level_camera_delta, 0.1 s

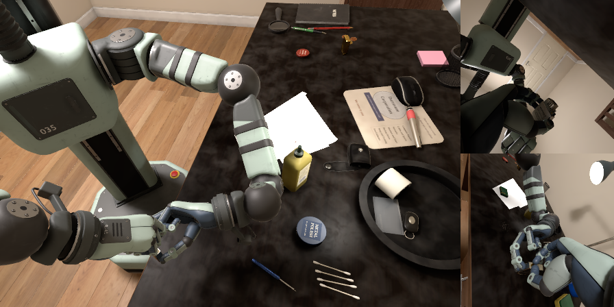R -179 444 153, 0 100 0, 96 0 29, 0, tips 12 31 90, 16 45 92, 6 38 53, -9 36 48. L -171 463 153, -63 -1 -77, 77 0 -63, 31, tips 14 -18 104, 20 -61 105, 6 -61 105, -9 -36 47. Camera 603, -7 80 60, 100 9 0

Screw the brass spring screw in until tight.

R500501500500555500500t503508496i501492495m500500500r500499501 L501500500500500500485t501475492i499512497m499514495r500500501
